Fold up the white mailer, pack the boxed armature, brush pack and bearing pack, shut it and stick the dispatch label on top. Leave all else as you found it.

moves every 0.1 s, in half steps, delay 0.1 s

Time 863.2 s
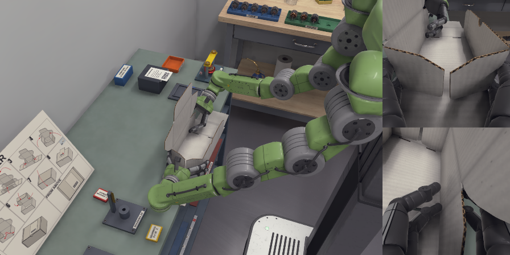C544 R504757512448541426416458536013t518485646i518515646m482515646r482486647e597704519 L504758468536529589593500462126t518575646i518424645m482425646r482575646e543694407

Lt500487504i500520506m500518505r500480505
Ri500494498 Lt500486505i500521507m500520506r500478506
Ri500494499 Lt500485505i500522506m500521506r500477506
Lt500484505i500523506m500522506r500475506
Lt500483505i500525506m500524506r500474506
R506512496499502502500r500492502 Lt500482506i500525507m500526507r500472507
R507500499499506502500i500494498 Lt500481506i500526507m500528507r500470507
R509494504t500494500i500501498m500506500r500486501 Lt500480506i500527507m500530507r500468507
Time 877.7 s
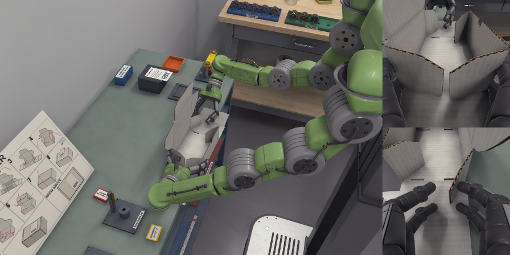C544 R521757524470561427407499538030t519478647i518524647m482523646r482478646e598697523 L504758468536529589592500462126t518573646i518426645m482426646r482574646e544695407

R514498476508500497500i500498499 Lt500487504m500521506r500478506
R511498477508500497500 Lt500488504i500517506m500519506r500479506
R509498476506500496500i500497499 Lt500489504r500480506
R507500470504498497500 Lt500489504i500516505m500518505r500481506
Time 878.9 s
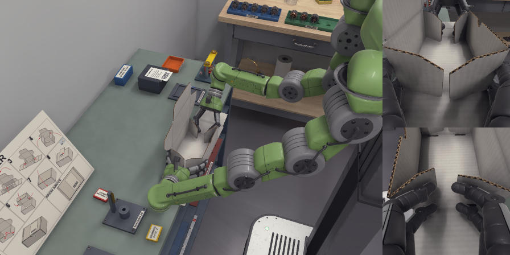C544 R520757506472567431407500538020t519479646i518516645m482523646r482478646e604700512 L503758468536528589593500463126t518574646i518425645m482425646r482573646e544695407

R491500476i500507502 Lt500486504
R495500482t500496501i500508502 Lt501482505i500530507m500532506r500470506
Rt500495501i500506501 Li500526507m500527507r500470507
R499500493t500494501i500505500 Lt501484505i500523506m500524506r500473506
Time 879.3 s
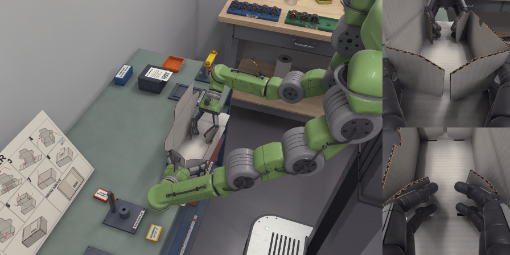C544 R518757503472566431407500537027t518479646i518522647m482523646r482478646e603701511 L504758468537528589592500462126t518574646i518427646m482427646r482574646e544695407

Rt500496501i500504500 Lt500486505i500520506m500522506r500475507
Lt500487505i500518506m500521506r500477507
Lt500488504i500517505m500520505r500478506
hold
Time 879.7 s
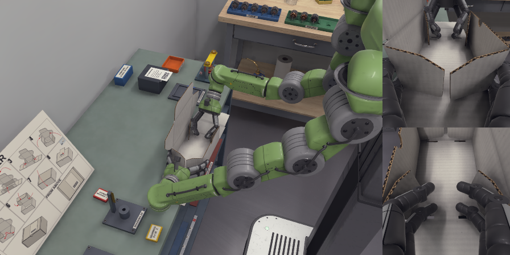C544 R518757503472566431407500537032t518476647i518524647m482523646r482478646e603701511 L504758468537528589592500462126t518575646i518426645m482426646r482574646e544695407

Lt500486505i500520506m500522506r500476506
R502498501t500500499
R506498510i500501499 Lm500521506
R510498520 Li500519506r500477506
R513498528t500499500 Li500521506m500523506r500476506
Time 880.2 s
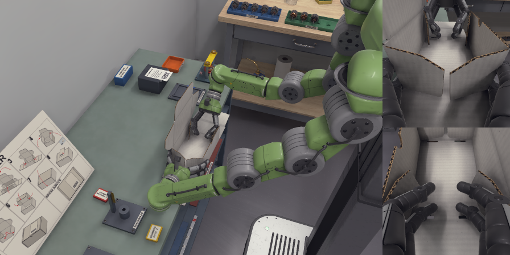C544 R519757504472566431407500537029t518477646i518523647m482523646r482478646e603700512 L504758468537528589592500462126t518574646i518426645m482426646r482574646e544695407

R515498529
R513496528 Lt500485504i500522506m500524506r500475506
R515496529t500501500i500500501
R516496532i500499500
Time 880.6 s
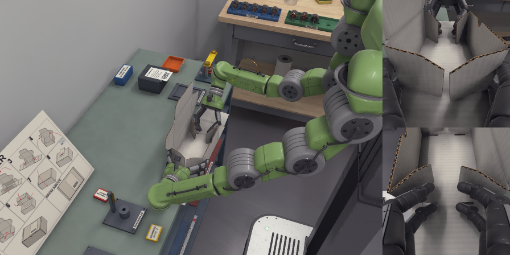C544 R521757511472567431407499537032t518476646i518524646m482523646r482478646e604700514 L504758468536529589593500462126t518573646i518426645m482426646r482573646e544695407

R518496533i500498500
R518492533 Lt500489504i500519506m500522506r500478506
R519490534502498501500t500496500i500503500m500504500r500495500 Lt500490504i500517506m500520506r500479506
R519486534507490503500t500490500i500509500m500510500r500490500 Lt500491504i500516506m500519506r500481506
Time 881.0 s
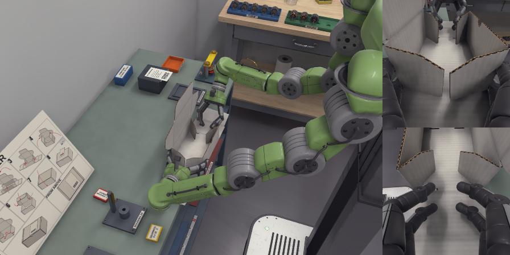C544 R524756517472567431407499537030t518477646i518523646m482523646r482478646e604699516 L504758468536529589593500462126t518573646i518426645m482426646r482574646e544695407

R521480534511482505500t500486500i500515500m500514500r500485500
R525472536514476509500t500484500i500517500m500517500r500483500 Lt500487504i500520506m500522506r500478506
R529468538515474510500t500483500i500518500m500518500r500482500 Lt500490503i500516505m500517505r500482505
R529466536514472509500t500482500i500518500m500519500r500481500 Lt500497501i500505502m500505502r500495502
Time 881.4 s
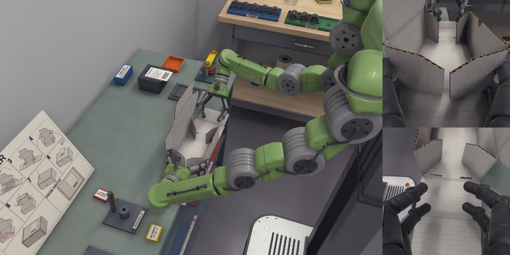C544 R529752525476570433404493526057t518463647i518536647m482536646r482464647e604697519 L504758468536529589593500462126t518575646i518425645m482426646r482574646e544695407

R530466539514472509500t500482500i500519500m500519500r500481500 Lt500501500i500499500m500499500r500501500
R532472540515472510500t500483500i500519500m500518500r500482500 Lt500502499i500499500m500499500r500501500
R534480540517472510500t500485500i500518500m500518500r500482500 Lt500502499i500499500m500499499r500501499
R537488544519466511500t500484499i500518498m500518498r500482498
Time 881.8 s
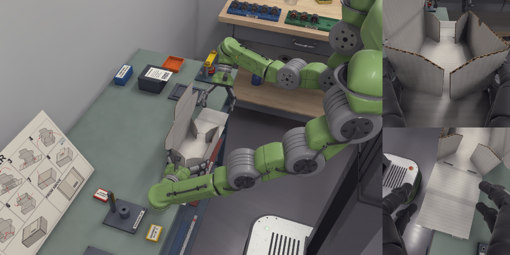C544 R537745535485577438402482502109t518437647i518563647m482562647r482438647e604692522 L504758469536529589593500462126t518577645i518422644m482423645r482577645e544695407

R539496545521462512500t500484495i500517494m500517494r500483494
R541498548520460514500t500484493i500517491m500517491r500483491 Lm500499500
R543500549522460515500t500481488i500518489m500518489r500482489e506490507 Lt500499501i500503502r500499501
R542500547523460513500t500481485i500520487m500520487r500480487e507488503 Lt500496502i500502501m500500501r500501500
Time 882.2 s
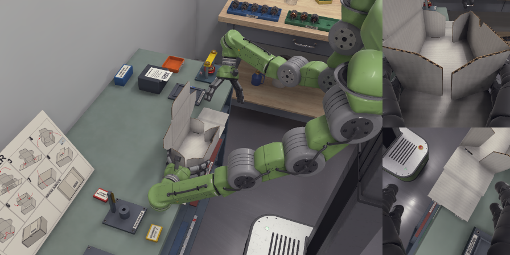C544 R545744546493584447408474471126t518416641i518584641m482584640r482416641e605690524 L504758469536529589593500462126t518579644i518420643m482422644r482578644e544695407

R543500545523460513500t500486488i500515490m500515490r500485490e511494501 Lt500494502i500507502m500503501r500497501
R538500542523462513500e512500497 Lt500490504i500514505m500510503r500489504
R534504536521464512500e512504494 Lt500488505i500520507m500516505r500483506
R525508532519468511500t500499499e510508494 Lt500483505i500525507m500523506r500476506
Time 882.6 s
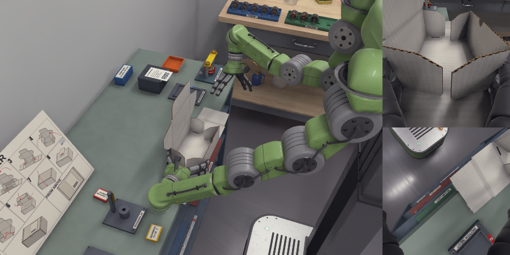C544 R554745556497592460423472442126t518400628i518601629m482601629r482399629e608690523 L504758469536529589593500462126t518575646i518424645m482425645r482576645e544695407

R522516528517472510500i500501499e509514495 Lt500487504i500519506m500518505r500482505
R520526527515474510500e509524495 Lt500492503i500512505m500512504r500489504
R519536525514476509500 Lt500496502i500507503m500507503r500494502
R518544522514478509500 Lt500497501i500505502m500505502r500496501
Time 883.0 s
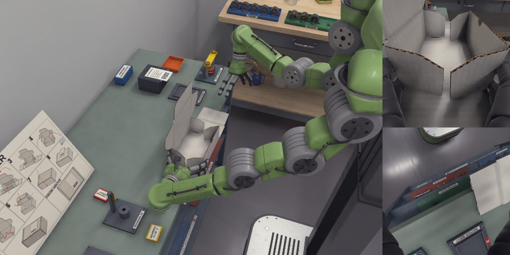C544 R558749562497595469438474426126t518399627i518602629m482602629r482398629e609693522 L504758469536528589593500462126t518574646i518425645m482426646r482574646e544695407

R517546521514478509500 Lt500497501i500504502m500503501r500498501
R513548515514478509500 Lt500498501i500503501m500502501r500500501
R510544511514480509500 Li500502501m500501501r500501500
R508540506512482508500 Lt500499501i500502501
